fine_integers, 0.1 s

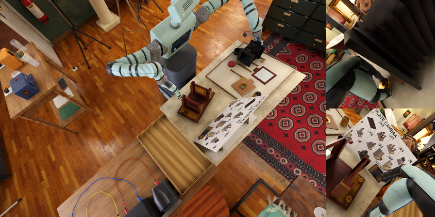R 458 -341 254, 0 0 -100, 99 17 0, 81, tips 13 -10 103, 18 89 104, 3 90 105. L 525 451 22, 0 0 -100, -99 17 0, 9, tips 13 -26 104, 12 -57 105, 5 -37 59. Base. Camera 867 -563 1037, -43 12 -89, 63 75 -20
45808,-34089,25439,20199,24040,-6,8060,1261,-1034,10330,1781,8899,10427,340,8963,10528,52486,45051,2181,20209,-24002,-40,889,1256,-2561,10425,1242,-5731,10515,543,-3689,5912,0,0,0

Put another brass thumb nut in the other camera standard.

45799,-34091,25444,20206,24047,22,8060,1258,-1031,10331,1785,8896,10429,337,8961,10529,52481,45051,2156,20205,-24000,-44,0,1362,-3840,10033,1458,-4340,10118,544,-3691,5560,3,17,2
